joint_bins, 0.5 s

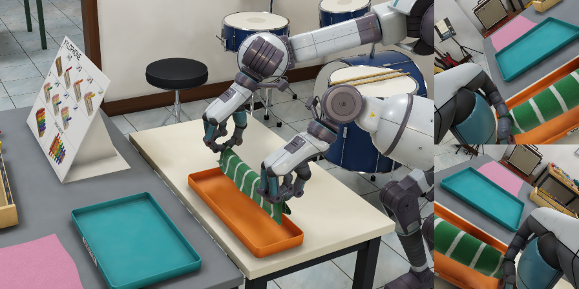R joints 109 20 -62 86 41 -88 53, 905 22 96, 0 0 -100, 100 3 0, 0, tips 25 46 132, 28 66 135, 9 56 79. L joints 107 48 -59 93 53 -78 40, 896 290 95, 0 0 -100, -100 -3 0, 0, tips 24 -46 132, 28 -65 135, 9 -56 78. Torso joints 273. Base. Camera 1524 1233 815, -39 -80 -46, -90 44 2

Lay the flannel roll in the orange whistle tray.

118 127 122 127 116 141 132 0 128 128 128 128 128 128 128 128 128 114 131 127 130 115 145 132 0 128 128 128 128 128 128 128 128 128 129 128 128 128
